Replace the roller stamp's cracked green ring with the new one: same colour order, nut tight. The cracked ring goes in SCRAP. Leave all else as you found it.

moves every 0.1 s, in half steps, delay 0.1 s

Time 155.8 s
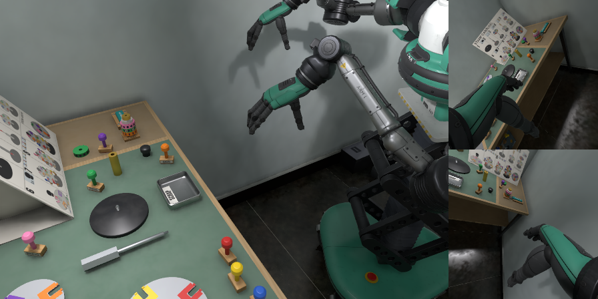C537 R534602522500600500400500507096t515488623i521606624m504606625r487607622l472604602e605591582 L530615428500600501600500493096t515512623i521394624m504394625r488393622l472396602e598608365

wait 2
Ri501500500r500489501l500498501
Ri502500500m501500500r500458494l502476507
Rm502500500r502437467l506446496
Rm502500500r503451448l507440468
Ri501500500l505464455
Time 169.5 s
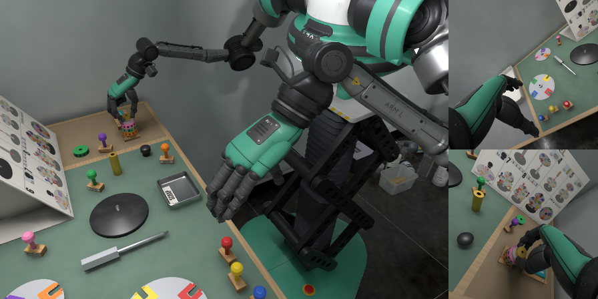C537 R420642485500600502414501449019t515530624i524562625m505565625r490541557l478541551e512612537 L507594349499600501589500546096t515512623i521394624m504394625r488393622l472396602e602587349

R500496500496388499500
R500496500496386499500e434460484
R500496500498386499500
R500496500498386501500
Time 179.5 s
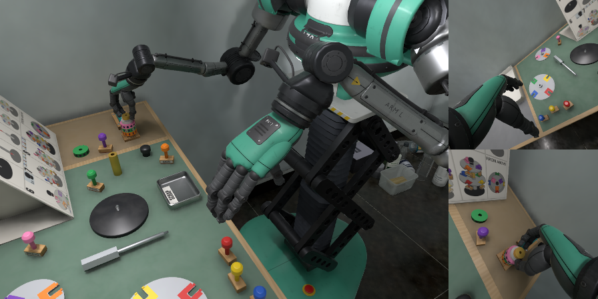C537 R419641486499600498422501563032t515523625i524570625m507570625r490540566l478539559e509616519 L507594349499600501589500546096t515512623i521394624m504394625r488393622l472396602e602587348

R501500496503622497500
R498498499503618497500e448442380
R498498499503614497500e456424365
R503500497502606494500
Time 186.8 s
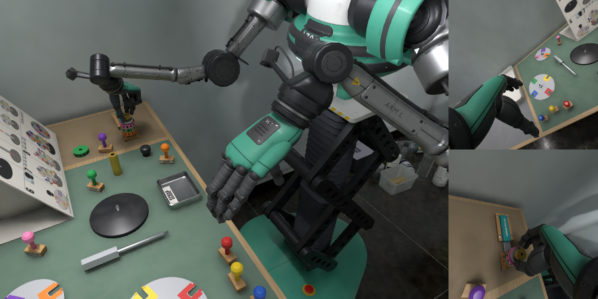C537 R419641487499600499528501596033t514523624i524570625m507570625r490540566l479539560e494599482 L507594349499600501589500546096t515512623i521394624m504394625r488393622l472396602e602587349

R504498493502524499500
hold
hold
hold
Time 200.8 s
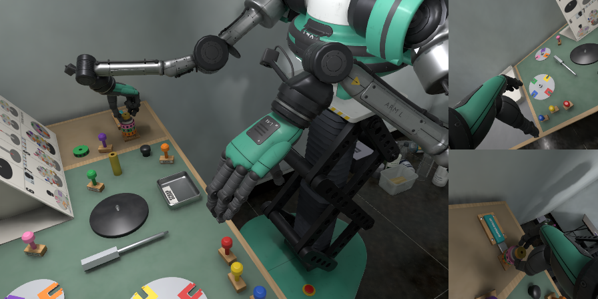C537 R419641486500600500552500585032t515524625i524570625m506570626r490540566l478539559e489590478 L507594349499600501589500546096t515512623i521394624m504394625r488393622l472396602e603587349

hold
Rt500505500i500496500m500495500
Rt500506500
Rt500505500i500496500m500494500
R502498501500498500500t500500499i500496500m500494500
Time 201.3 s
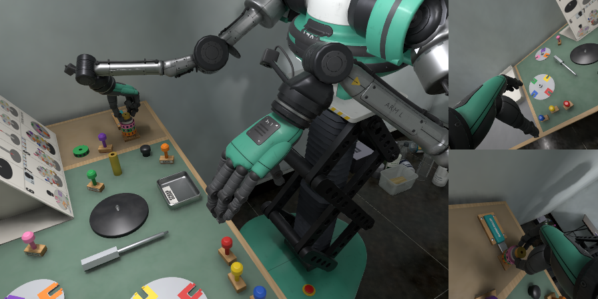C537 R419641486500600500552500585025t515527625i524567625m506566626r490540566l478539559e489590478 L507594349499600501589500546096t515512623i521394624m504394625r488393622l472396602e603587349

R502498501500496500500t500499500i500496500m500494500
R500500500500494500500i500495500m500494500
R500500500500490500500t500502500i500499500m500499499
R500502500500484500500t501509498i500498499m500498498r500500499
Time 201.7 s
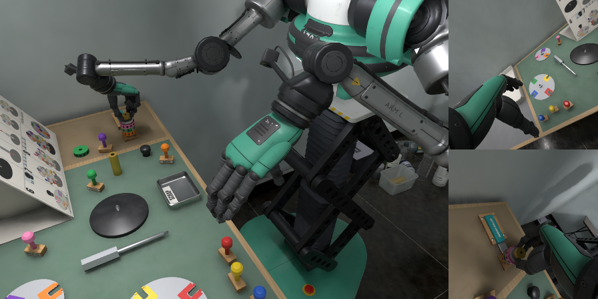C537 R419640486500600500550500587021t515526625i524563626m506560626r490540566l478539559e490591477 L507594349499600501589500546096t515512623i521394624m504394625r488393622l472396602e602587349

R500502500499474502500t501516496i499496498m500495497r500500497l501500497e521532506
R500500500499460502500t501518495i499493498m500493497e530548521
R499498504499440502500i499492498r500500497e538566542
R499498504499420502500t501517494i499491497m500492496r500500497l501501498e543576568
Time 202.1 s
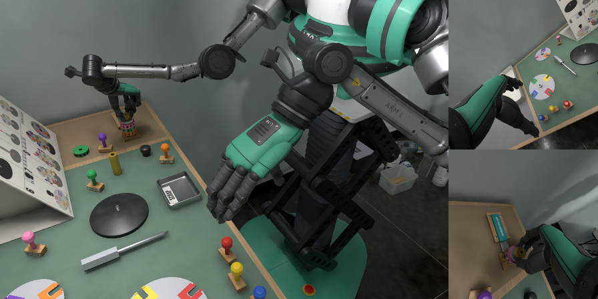C537 R419641486500600500533500594018t516529624i524563625m506560625r490540563l479539557e494597479 L507594349499600501589500546096t515512623i521394624m504394625r488393622l472396602e602587349

R501500502499402502500l501501498e551578585
R501500502499390502500m500492497r500500497l500500498
R501498502499386502500l500500498
R499498502501386502500m499493497r500501497l500500498e544542610
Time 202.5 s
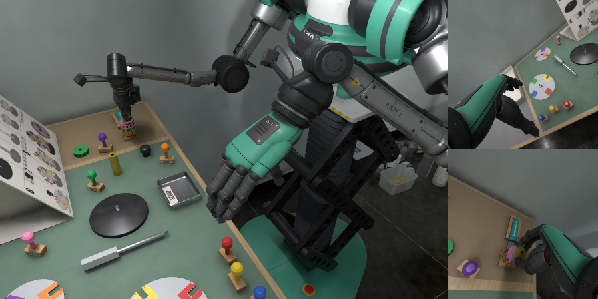C537 R419641486500600500468500595018t516529624i524563625m507560625r490540560l479540554e504612494 L507594349499600501589500546096t515512623i521394624m504394625r488393622l472396602e603587349

R500498500501386502500e532526625
R499498502499384502500l500501498
R499498502498384499500t500517495r499501499
R500496500498386499500
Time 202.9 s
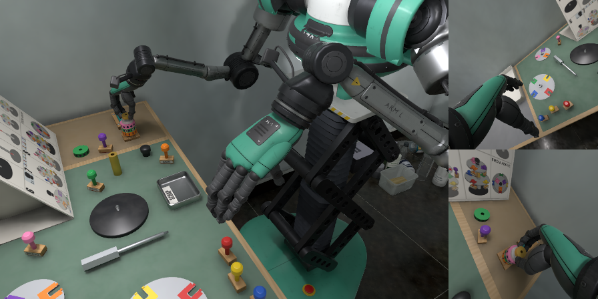C537 R419641485500600501409500541018t516529624i524563625m506560625r490541557l479540552e512618517 L507594349499600501589500546096t515512623i521394624m504394625r488393622l472396602e602587349

R500496500498386501500
R498498499498386501500m500492497r500501499l500501499
R498498501498386501500
R498498501498386499500
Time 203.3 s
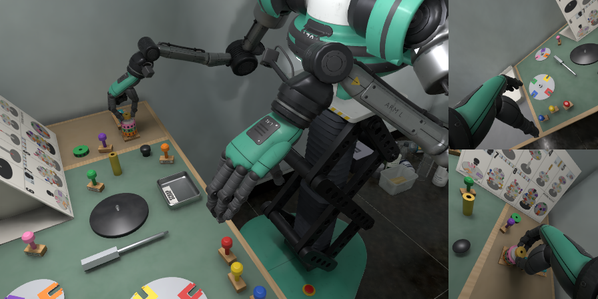C537 R420641485500600501408501460018t515529624i524563625m506560625r490542557l478541551e512614535 L507594349499600501589500546096t515512623i521394624m504394625r488393622l472396602e602587349

R498498501498386499500
R498498501496386499500
R498498501496386499500e423456464
R498498499498384501500
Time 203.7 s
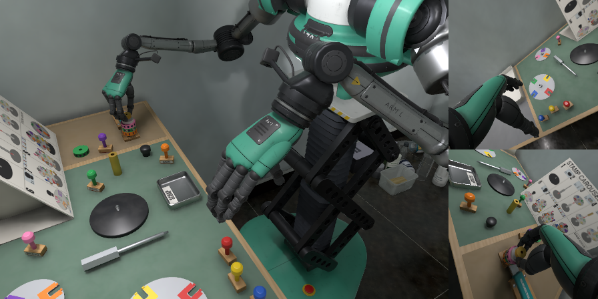C537 R420641485500600501466501406018t514529624i524563625m506560625r490542556l478542550e501603540 L507594349499600501589500546096t515512623i521394624m504394625r488393622l472396602e603587349

R499500498498384501500t503517495r500501500
R498500499499388502500
R498500499499396502500
R500500500500408500500
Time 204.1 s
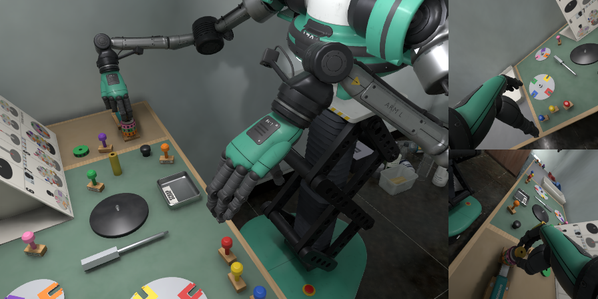C537 R419642485500600500546500411018t515529624i524563625m506560625r490543556l478542550e484592527 L507594349499600501589500546096t515512623i521394624m504394625r488393622l472396602e602587348

R500496500500444500500
R500492500
R501490502502496501500
R501490502
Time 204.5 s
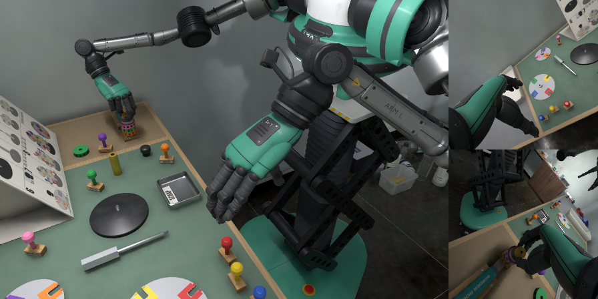C537 R419641485500600500579500438018t515529624i524563625m506560625r490543556l478542550e476582515 L507594349499600501589500546096t515512623i521394624m504394625r488393622l472396602e602587348

hold
R500498500500502500500
R500498500
hold
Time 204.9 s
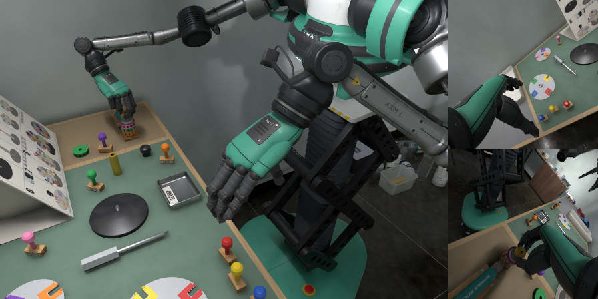C537 R419640486500600500579500439018t515529624i524563625m506560625r490543556l478542550e476582516 L507594349499600501589500546096t515512623i521394624m504394625r488393622l472396602e602587349

R500496500500502500500
R504486501500512500500t502515496m500493498
R512474501500526500500m500494497
R524476503500544500500t502514496i498492498
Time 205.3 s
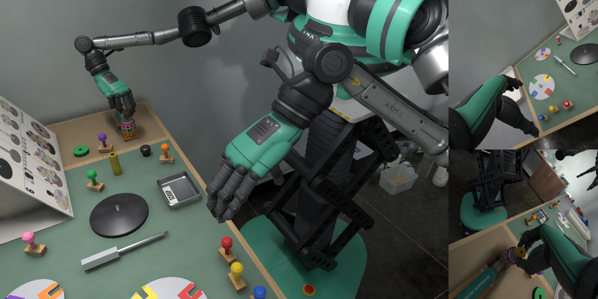C537 R419638485500600500577500436018t515529624i524563625m506560625r490543556l478542550e477583518 L507594349499600501589500546096t515512623i521394624m504394625r488393622l472396602e602587348

R535482501500560500500m500494497
R539490502500568500500
R535492501498570499500
R534496499499568498500t501513496
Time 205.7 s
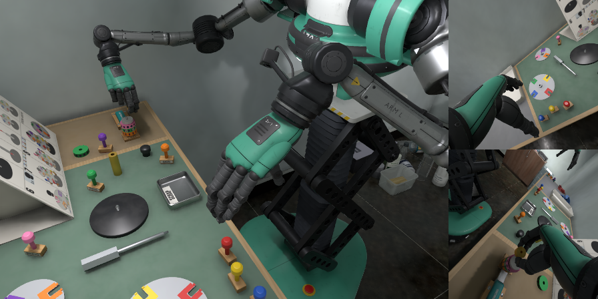C537 R425635485500600501547501412018t516529624i524563625m506560625r490543556l478542550e487595533 L507594349499600501589500546096t515512623i521394624m504394625r488393622l472396602e602587348

R532498498499568498500m499495498
R530500498501568498500
R529502500500570500500
R529506500500570500500
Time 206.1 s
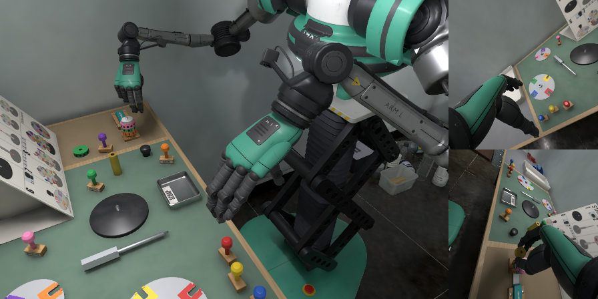C537 R432634485500600500499500400018t516529624i524563625m506560625r490543556l478542550e502602544 L507594349499600501589500546096t515512623i521394624m504394625r488393622l472396602e602587348

R527510499500568500500e570530515
R525514499500568500500e567532504
R523518500501568498500e565532497
R521522500499568498500
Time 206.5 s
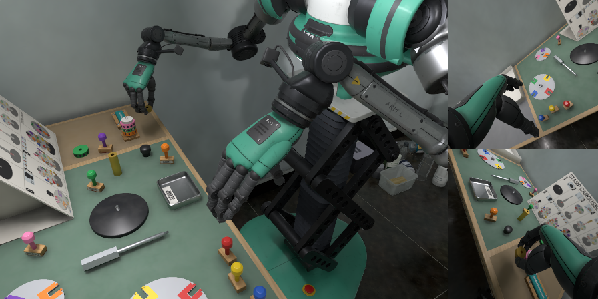C537 R438636485500600500451500413018t515529624i523563625m506560625r490543556l478542550e516608548 L507594349499600501589500546096t515512623i521394624m504394625r488393622l472396602e603587349

R517526498500570500500
R513532499500570500500
R511536499500568500500
R506544500501564498500
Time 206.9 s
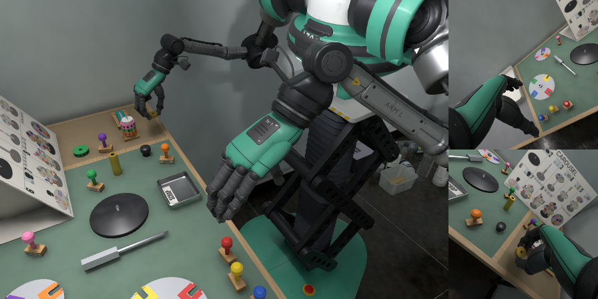C537 R441641485500600499416500446018t515529624i523563625m506560625r490543556l478542550e528615544 L507594349499600501589500546096t515512623i521394624m504394625r488393622l472396602e602587349

R504552499502556499500
R500558500502536501500
R500560500
R500546500
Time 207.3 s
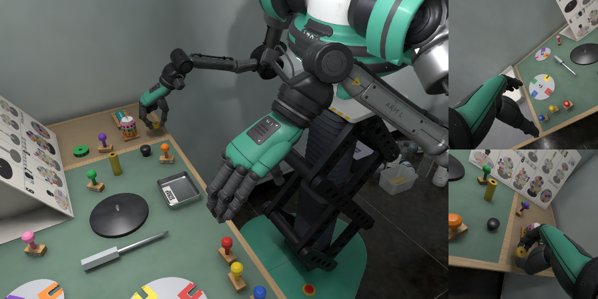C537 R442651485500600499402500482018t515529624i523563625m506560625r490543556l478542550e536620535 L507594349499600501589500546096t515512623i521394624m504394625r488393622l472396602e602587349

R500528500
R500512500
hold
hold
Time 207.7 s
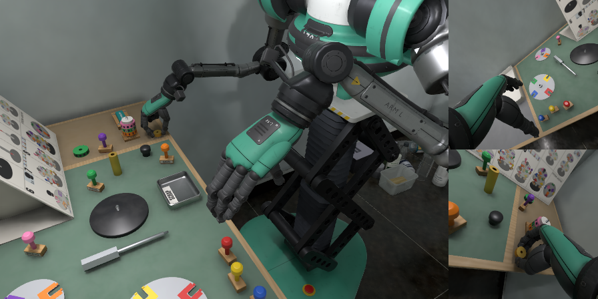C537 R442658485500600500402500482018t515529624i523563625m506560625r490543556l478542550e538621534 L507594349499600501589500546096t515512623i521394624m504394625r488393622l472396602e602587349

Rt500507499i499496499m500498500
Rt501500500i500499500m500499500
Rt500499500i500501500m500501500
Rt500499500i500502500m500502500
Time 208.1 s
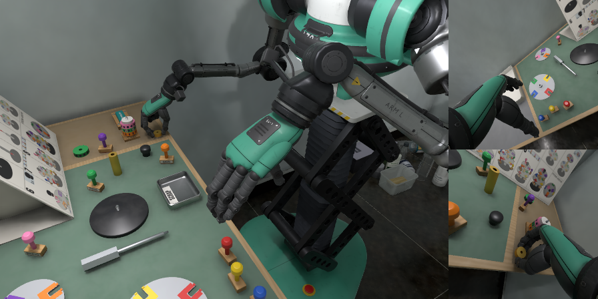C537 R442658485500600500402500482019t515528624i523563625m506560625r490543556l478542550e538621534 L507594349499600501589500546096t515512623i521394624m504394625r488393622l472396602e603587349

Rt500498500i500503500m500503500
Rt500497500i500503500m500503500
Rt500491500i500510500m500512500r500498503l500498503
Rt500483500i500514500m500516500r500499503l500499503
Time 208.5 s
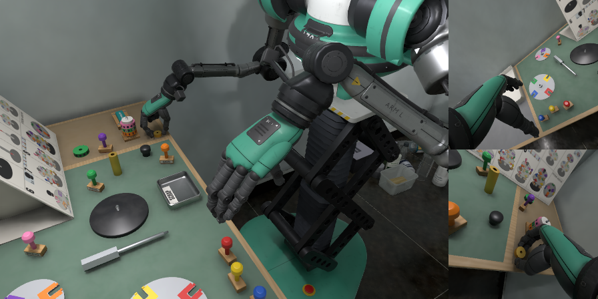C537 R442658485500600500402500482024t515526624i523566625m506563625r490543556l478542550e538621534 L507594349499600501589500546096t515512623i521394624m504394625r488393622l472396602e603587349

Rt500480500i500516500m500515500r500498506l501498506
Rt500489500i500512499m501511500r500500504l501499503
Rt499500500i500503500m501507500r500500502
Rt500505500m501505500r500500502l500500502
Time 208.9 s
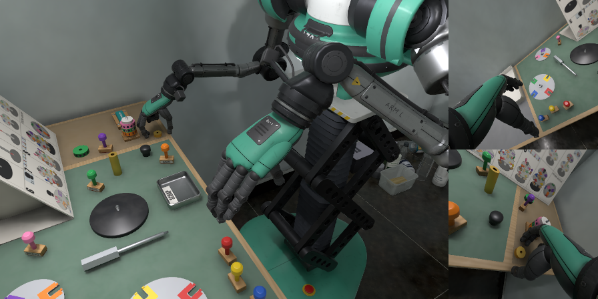C537 R442658485500600500402500482061t515507624i524584625m506580625r490541562l479539556e538621534 L507594349499600501589500546096t515512623i521394624m504394625r488393622l472396602e603587349

R500492500i500497500
R500474500r500500502
R498454499500498500500t500505500m500498500r500499502l501500502
R498438501500492500500t500510499i500496500m499494499r500499500l501500500
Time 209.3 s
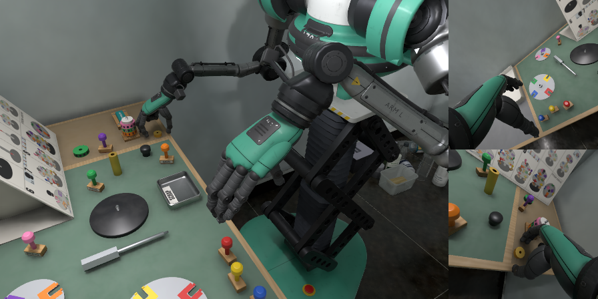C537 R442656485500600500402500482057t515511624i523582625m507585625r490541564l478539558e537620534 L507594349499600501589500546096t515512623i521394624m504394625r488393622l472396602e602587349

R489426501500486500500t500501500i500500501m500499500r500499502l500500501
R475418501500480500500t500496500i500501500m500499500
R452428501501476498500
R429454501501474498500
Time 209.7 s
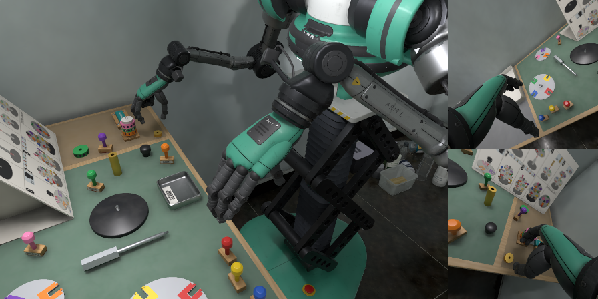C537 R440642485499600500404499474052t515515624i524581626m506582625r490540566l478539559e530619537 L507594349499600501589500546096t515512623i521394624m504394625r488393622l472396602e603587349

R418482502498476499500
R418502502498480501500
R437522501499486502500
R466540501500492500500
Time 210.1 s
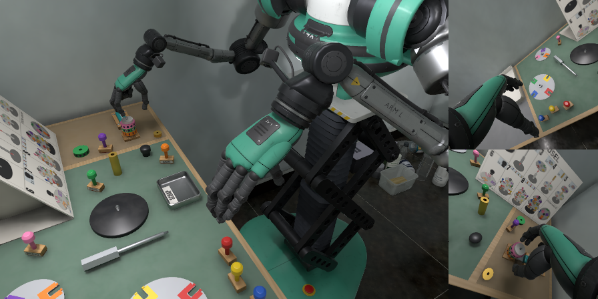C537 R424636485500600500409500458055t515512624i524582625m506582625r490540566l478539559e515614536 L507594349499600501589500546096t515512623i521394624m504394625r488393622l472396602e603587349

R490550499500496500500
R498544499
R500530500499500502500
R500516500
